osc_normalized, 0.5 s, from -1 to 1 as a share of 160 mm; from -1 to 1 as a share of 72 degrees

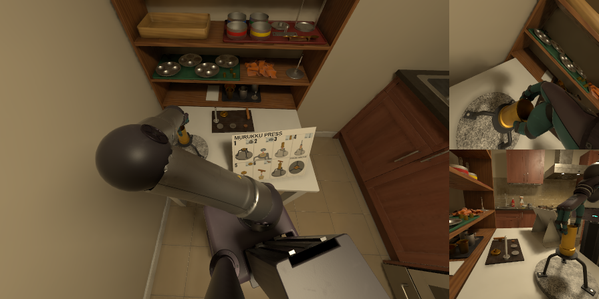R 543 200 225, -1 2 -100, 100 -9 -1, 43, tips 16 17 124, 24 74 125, 6 75 125, -10 43 56, -22 42 51. Base. Camera 7 135 835, 49 -16 -85, -31 -95 0

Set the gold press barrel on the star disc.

[0.004, 0.005, 0.007, -0.003, -0.004, -0.722, 0.42, 0.000, 0.000, 0.000, -0.006, -0.007, -0.004, 0.000, 0.000, 0.000, 0.000, 0.000, 0.000, 0.000, 0.000, 0.000, 0.000, 0.000, 0.000]
